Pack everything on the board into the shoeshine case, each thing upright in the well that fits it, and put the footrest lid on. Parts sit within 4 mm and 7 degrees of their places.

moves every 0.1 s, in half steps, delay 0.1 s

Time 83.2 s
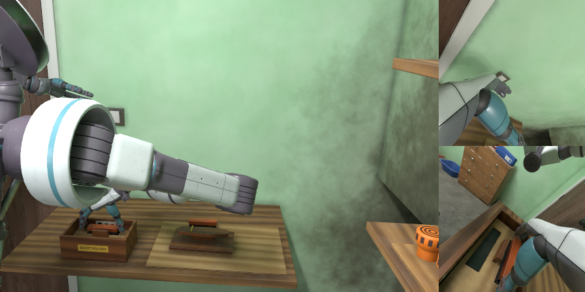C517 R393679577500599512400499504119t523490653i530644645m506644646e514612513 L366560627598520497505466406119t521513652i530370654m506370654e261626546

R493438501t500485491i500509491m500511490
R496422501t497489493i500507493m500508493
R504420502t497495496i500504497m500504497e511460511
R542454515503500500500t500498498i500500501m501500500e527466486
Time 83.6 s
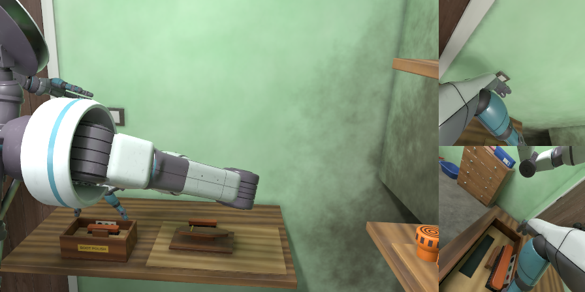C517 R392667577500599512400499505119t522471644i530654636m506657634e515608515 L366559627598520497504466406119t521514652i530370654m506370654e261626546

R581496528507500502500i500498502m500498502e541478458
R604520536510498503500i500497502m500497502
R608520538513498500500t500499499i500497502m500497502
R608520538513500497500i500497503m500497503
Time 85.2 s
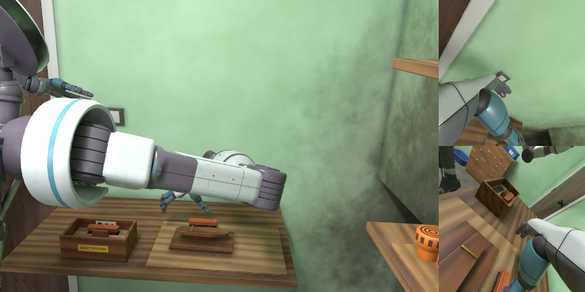C517 R471676606502598519400502503119t521467641i530647642m506647643e531599496 L366560627598520498505466406119t521514652i530370654m506370654e261626546

R562522525493500501500
R542520515496500501500
R525514509
R510510503
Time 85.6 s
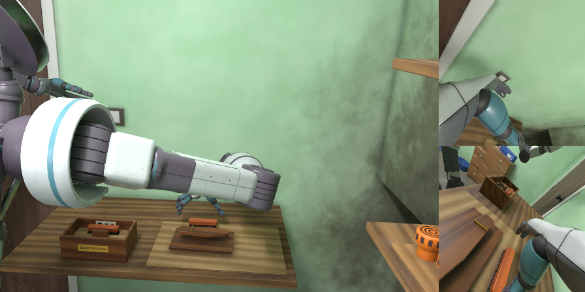C517 R484681611499599513400499502119t521467641i530647642m506647643e527601501 L366560627598520498505466406119t521513652i530370654m506370654e261626546

hold
R500500500
hold
R501504502t500498499i500499501m500498501
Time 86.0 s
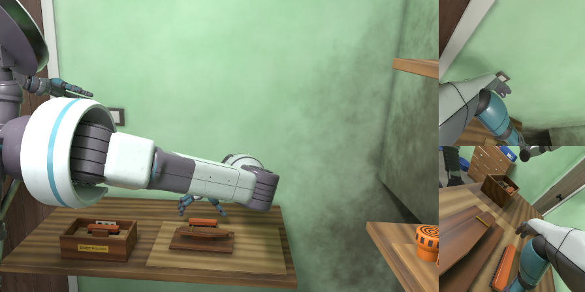C517 R486682612500599513400500502119t521467641i530647642m506647643e527602501 L366559627598520497505466406119t521514652i530370654m506370654e261626546

R500522503t500502501i500496504m500495504
R500538503498500501500t500506504i500492506m500492506
R500540503t500509506i500490507m500490507
R500526503t500510506i500493504m500495503e495506506
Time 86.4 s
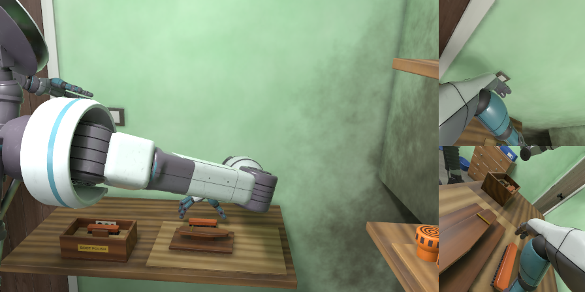C517 R486686612500599513400499502119t521470642i530643645m506643647e526604502 L366559627598520497505466406119t521514652i530370654m506370654e261626546

R498512501t500508504i500494503m500495503
R500504500t500506503i500496502m500497502
Rt501500500i500499500m500499500
Rt500503500i500494503m500496501
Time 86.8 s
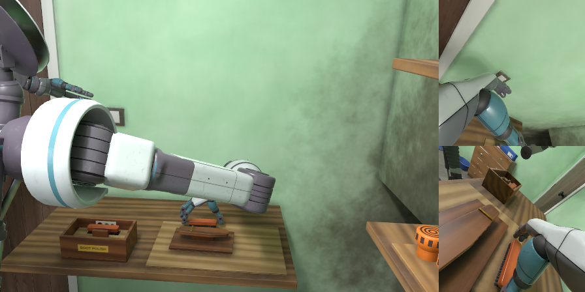C517 R485690612499599513400499502119t521480648i530635651m506635652e525605503 L366559627598520497504466406119t521514652i530370654m506370654e261626546

Rt500501501i500499501m500499501
Rt500502501i500501500m499500500
Rt506505503i500500499m500499500
Rt505510504m500499500
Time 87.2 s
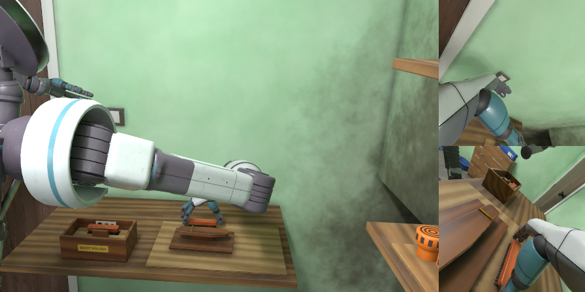C517 R485690613499599513400499502119t521482649i530633652m506634653e525605504 L366560627598520497505466406119t521514652i530370654m506370654e261626546

Rt501509503
Rt497512502
Rt496511501
Rt496513501
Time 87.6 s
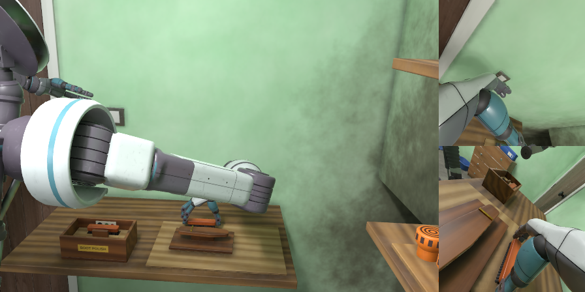C517 R486690612499599513400499502119t524492653i530632651m506633652e525605503 L366559627598520497504466406119t521514652i530370654m506370654e261626546

Rt498518502
Rt500520501
Rt502520501
Rt503516501i500494503m500496501
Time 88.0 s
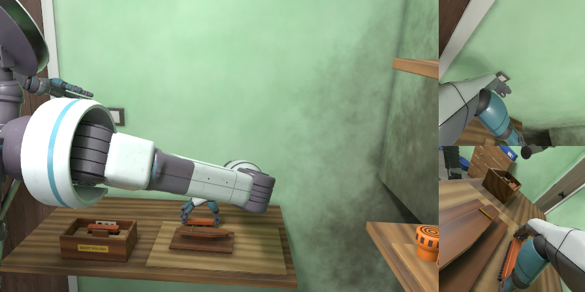C517 R486690613499599513400499502116t521500654i530637650m506636652e525605504 L366559627598520497504466406119t521513652i530370654m506370654e261626546

Rt503514501i500491503m500494501
hold
hold
R498488497
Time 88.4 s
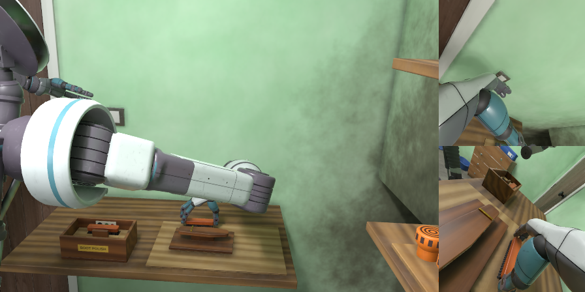C517 R485690613499599513400499502116t523501654i530638649m506637652e525605504 L366559627598520497504466406119t521514652i530370654m506370654e261626546

R492476493
R477460487504500499500
R460452475506500498500
R442444464509502498500
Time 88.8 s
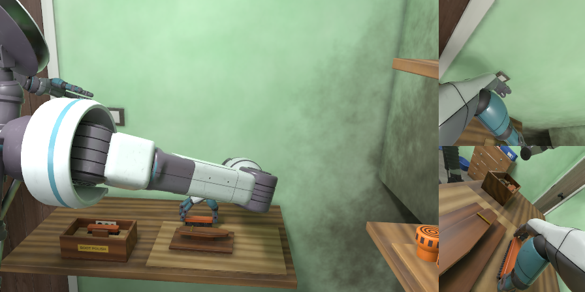C517 R483685611500599514400500502116t524501654i530638649m506637651e527603501 L366560627598520497504466406119t521513652i530370654m506370654e261626546

R427444455510502497500e532470457
R419448449512500499500e529470459
R415452447512500499500
R414458448510500500500
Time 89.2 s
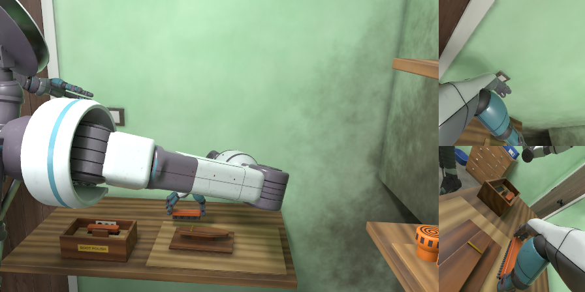C517 R470674603503598521400502503116t524501654i530638649m506637651e533597493 L366559627598520497504466406119t521514652i530370654m506370654e261626546

R411460448508500501500
R411464448
R410466446502500503500
R411468448501500504500e503494500
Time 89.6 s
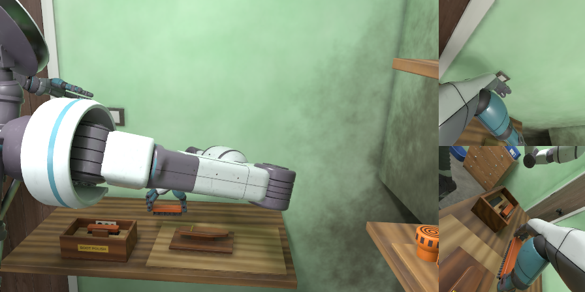C517 R451665592504596527400503504116t524501654i530638649m506637651e536595488 L366559627598520497504466406119t521513652i530370654m506370654e262626546

R411472445499500506500e499496506
R410474446496498508500e496502511
R410476446496498508500e491508515
R410480446496498508500e488512517
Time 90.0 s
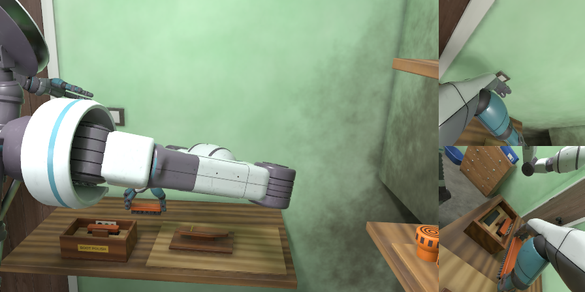C517 R433659581501596527400500504116t524501654i530638649m506637651e536594489 L366559627598520497504466406119t521514652i530370654m506370654e261626546

R407486446496498508500e486516521
R407490446497498510500
R409496445
R414504448499500506500
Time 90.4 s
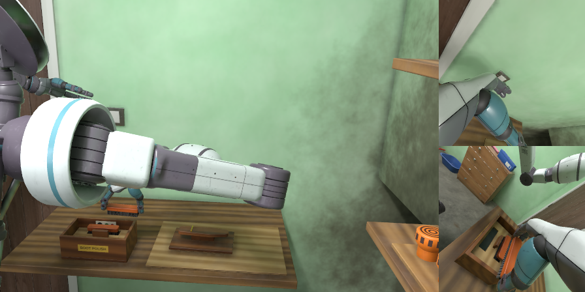C517 R413656570496597525400495504116t524501654i530638649m506637651e533597493 L366559627598520497504466406119t521513652i530370654m506370654e261626546

R420516453501500504500
R436528461
R455534472502498503500
R476534486
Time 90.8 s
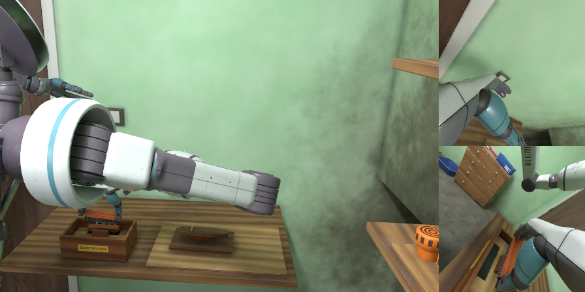C517 R397659560494597525400493504116t524501654i530638649m506637651e527605498 L366560627598520497504466406119t521514652i530370654m506370654e261626546

R489528493
R499516498
hold
hold
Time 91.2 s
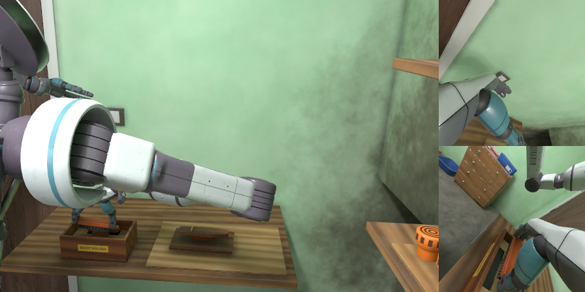C517 R393665558493596526400492503116t524501654i530638649m506637651e525609498 L366559627598520497505466406119t521514652i530370654m506370654e261626546

R500500500
R500502500
R501512502502502499500
R500524503
R500534503500502497500e496512501
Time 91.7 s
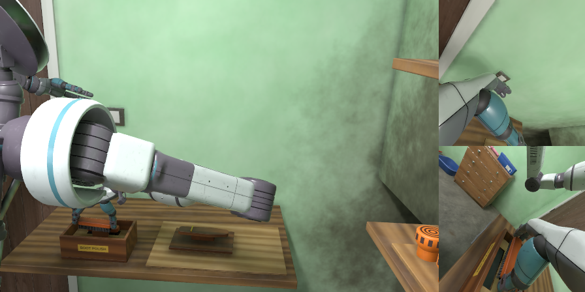C517 R394665558493596526400492503116t524501654i530638649m506637651e525610498 L366559627598520497504466406119t521514652i530370654m506370654e261626546

R501540502500502497500e494512499
R501538502502502499500e495514497
R500532500e496512495
R499522498e498510497
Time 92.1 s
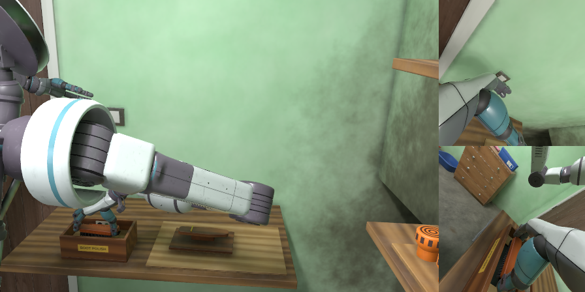C517 R394673559495596526400493505116t524501654i530638649m506637651e524613497 L366559627598520497505466406119t521514652i530370654m506370654e261626546

R500516497
R500510497
R502506496499500498500
R503506500492500499500
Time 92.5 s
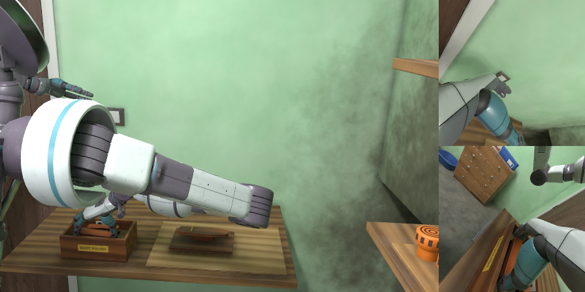C517 R394677559495596527400493505116t524501654i530638649m506637651e524614497 L366559627598520497505466406119t521513652i530370654m506370654e261626546

R502508506486500498500
R499512511482498494500
R495514509481498489500
R495510506487500490500
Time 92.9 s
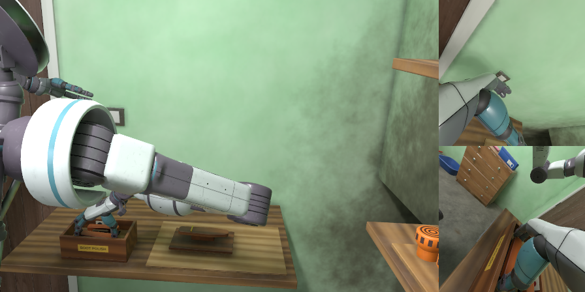C517 R394679559497598519400496505116t524501654i530638649m506637651e522614500 L366559627598520497505466406119t521514652i530370654m506370654e261626546

hold
hold
hold
R500498500t500511501i500494502m500496501
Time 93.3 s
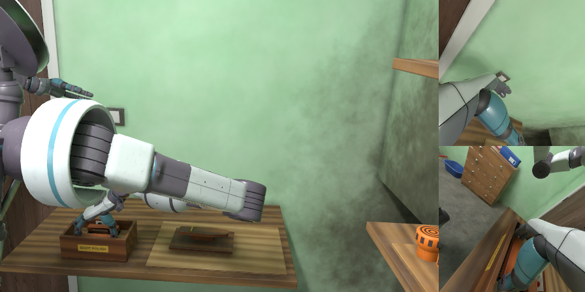C517 R394680560501599513400501505116t524501654i530638649m506637651e520614504 L366559627598520497504466406119t521514652i530370654m506370654e261626546

Rt500504500i500498501m500499500
Rt500499500i500501500m500501500
Rm500501499
R500500500i500500499m500501499
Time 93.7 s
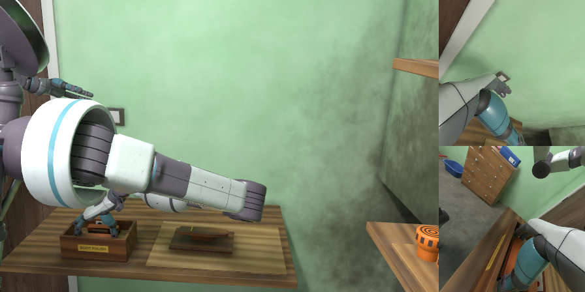C517 R394680560501599513400501505118t524500653i530639649m506638651e520614504 L366560627598520497505466406119t521514652i530370654m506370654e261626546

R498500501t500500501i500501499m500501499
R496500501t500498500i500503497m500503498
R493498501t500496500i500505497m500504498
R492488499i500503498m500503498
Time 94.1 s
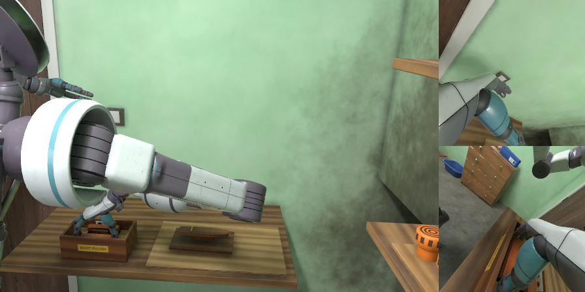C517 R393680560501599513400501505119t524498654i530640647m506639650e520614505 L366559627598520497505466406119t521514652i530370654m506370654e261626546

R492474499i500500501m500500499
R493454501t501500500i500498502m500498501
R493438501t501502500i500497502m500497502
R496422501t500501500i500497501m500497502
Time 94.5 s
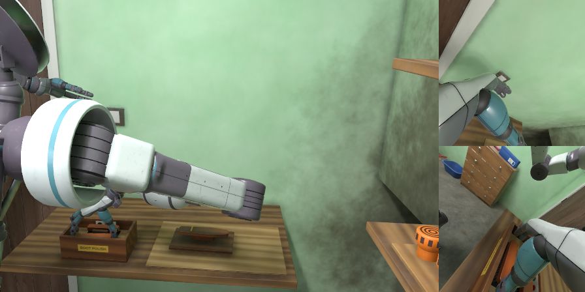C517 R392675560501599513400500505119t524494654i530642647m506641648e519613506 L366559627598520497504466406119t521514652i530370654m506370654e262626546

R504420502498502501500t499498500i500497501m500497502e510460513
R532448508498514504500t498492499i500497502m500497502
R564486514501530507500t498490498i500497502m500496502
R582510514502538509500t498493498i500497502m500496502
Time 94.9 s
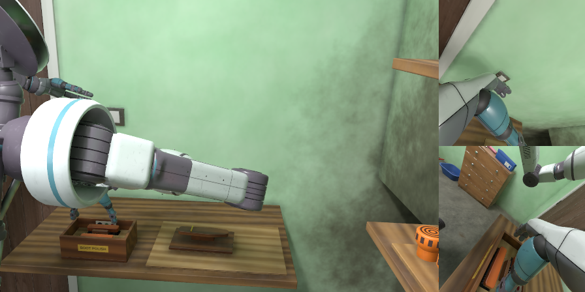C517 R393660561501599513400500509119t523492653i530639648m506637651e522606507 L366559627598520497504466406119t521514652i530370654m506370654e261626546

R586510516505538509500i500497502m500497502
R584510516506538508500i500497501m500497501
R582510517506538508500i500497502
R580510518508538507500i500497502
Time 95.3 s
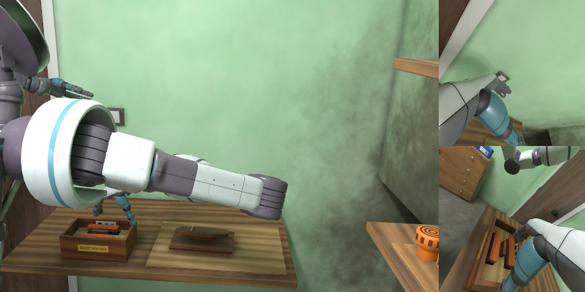C517 R410662564498599515407493535119t522485651i530635651m506633653e532604489 L367559627598520497504466406119t521514652i530370654m506370654e262626546

R582510517506538505500i500497502
R582510517508538504500
R582510517506538505500e522480434
R582512517504538505500e517480444
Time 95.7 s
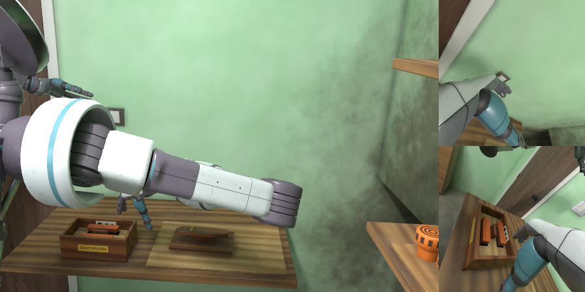C517 R427664568499598520420487559119t522485651i530632653m506632653e539600473 L366559627598520497504466406119t521514652i530370654m506370654e261626546

R583512519502540503500e515482451
R583512519501540504500
R582512520499538506500
R582510520496538508500
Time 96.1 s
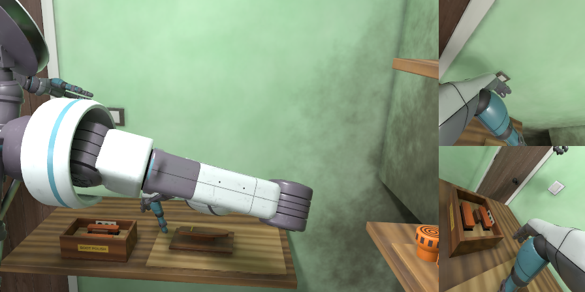C517 R445666572501598521441483579119t522485651i530631653m506632653e542596462 L366560627598520497505466406119t521513652i530370654m506370654e261626546

R582510520492538509500
R579510520490536510500
R579512520489536511500
R579512520487534513500
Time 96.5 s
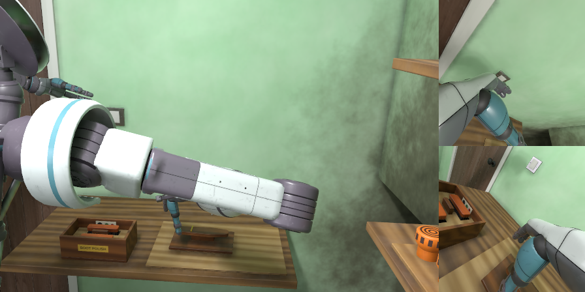C517 R461668575499599516465485592119t522485651i530631653m506632653e543593456 L366559627598520497505466406119t521514652i530370654m506370654e261626546

R576512519487534513500
R573512519488532514500
R568514516488530514500
R559512514490524510500
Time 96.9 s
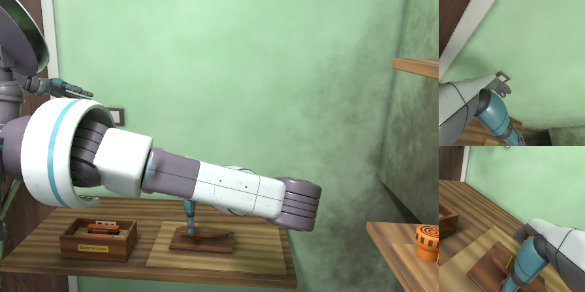C517 R477671579492599508490491599119t522485651i530631653m506632653e544591454 L366559627598520497505466406119t521514652i530370654m506370654e261626546

R547512512493520508500
R533512510494514505500
R521512504497510502500
R510506503
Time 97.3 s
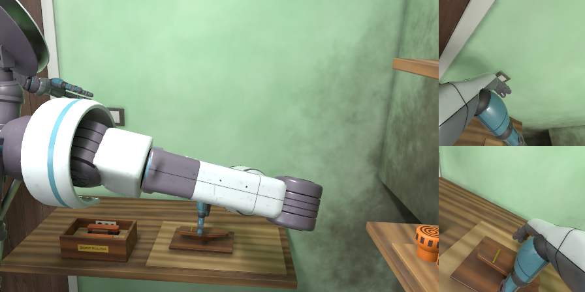C517 R487674581486599503505498600119t522485651i530631653m506632653e544591453 L366559627598520497505466406119t521514652i530370654m506370654e261626546

R503502500500502500500
hold
hold
R500514500t500503501i500497501m500499501
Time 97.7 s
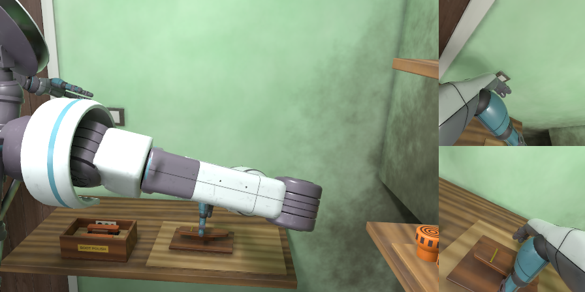C517 R488675581485599503508498600119t522485651i530631653m506632653e544591454 L366559627598520497504466406119t521513652i530370654m506370654e261626546

R500526497t500506502i500494502m500496501
R500530497t500509502i500491501m500492501e498506504
R502522499t500510501i500490500m500490500e499500506
R500516500502500499500t500511500i500490500m500489500e498504504
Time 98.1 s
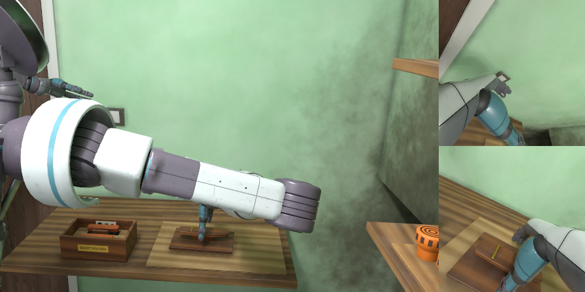C517 R488679581485599503508498600112t522492653i530622655m506626654e544592454 L366559627598520497505466406119t521514652i530370654m506370654e261626546

R499516498t499510500i500491500m500489500
R500510500t499510500i500490500m500489500
R500506500t500510500i500489500m499489500
R500506500t500511500i500489500m499489500
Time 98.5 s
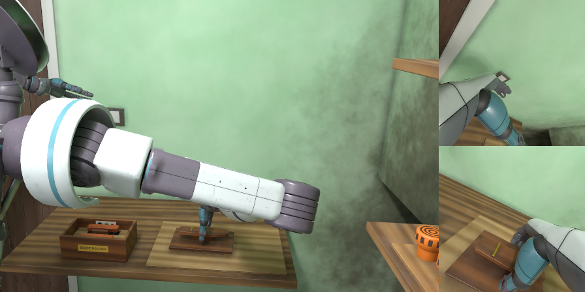C517 R488682581486599503508498600085t521505653i530610655m506612654e543593454 L366559627598520497505466406119t521513652i530370654m506370654e261626546

Rt500510500i500489500m500489500
Rt500510500i500489500m500489500
R498500501t500509500i500489500m500489500
Rt500509500i500489500m500489500
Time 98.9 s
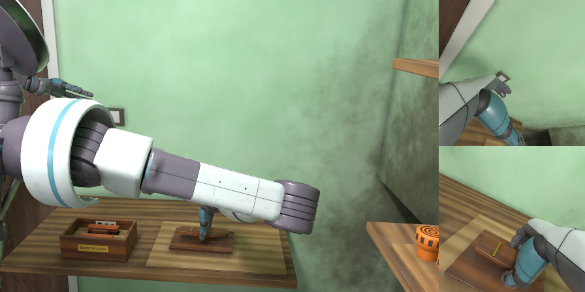C517 R488683581486599503508498600059t521518653i530596655m506598654e543593454 L366559627598520497504466406119t521513652i530370654m506370654e261626546

Rt500509500i500493500m500489500
Rt500509500i500501500m500501500
Rt501508499i500493499m500498499
Rt502519496i500486497m500494498
